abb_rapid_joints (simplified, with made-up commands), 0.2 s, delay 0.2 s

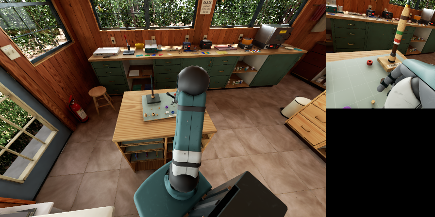R joints 39 26 118 -10 43, 531 -334 101, 47 15 -87, 31 -95 0, 22, tips 15 21 124, 15 73 126, 6 43 75. Torso joints 649. Base. Camera 7 127 723, 58 -39 -71, -56 -83 0
MoveAbsJ [38.7,25.9,118.4,-10.3,43.2], v10, fine, tool0;
g_MoveTo 22.3;
Set_thumb [15.1,20.9,124.1];
Set_index [15.4,73.3,125.7];
Set_middle [6.2,43.1,74.5];
Set_torso [649.4];
Set_base [0.0,0.0,0.0];

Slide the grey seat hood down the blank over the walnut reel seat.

MoveAbsJ [46.9,21.7,129.2,-16.2,42.3], v300, fine, tool0;
g_MoveTo 22.2;
Set_thumb [15.3,20.6,124.2];
Set_index [15.4,73.4,125.6];
Set_middle [6.1,43.1,74.6];
Set_base [0.2,0.0,0.0];
